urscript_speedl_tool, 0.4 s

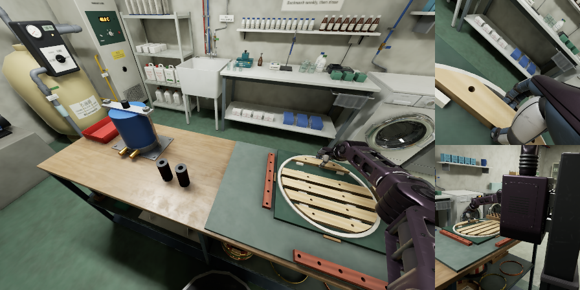R 491 535 455, -2 100 0, 32 1 95, 35, tips 13 16 104, 19 63 105, 5 63 105, -8 35 48, -18 34 43. Base. Head 6 43. Camera 582, 0 68 73, 100 0 0

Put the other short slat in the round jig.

speedl(in_tool([0.000, 0.000, -0.001, 0.00, 0.00, 0.00]), a=5)
rq_move(146)
set_thumb([-0.001, -0.038, 0.007])
set_index([0.002, 0.021, 0.003])
set_middle([0.000, 0.018, 0.005])
set_ring([0.000, 0.000, 0.000])
set_little([0.000, 0.000, 0.000])
set_base([0.000, 0.000, 0.000])
set_head([0.00, 0.00])
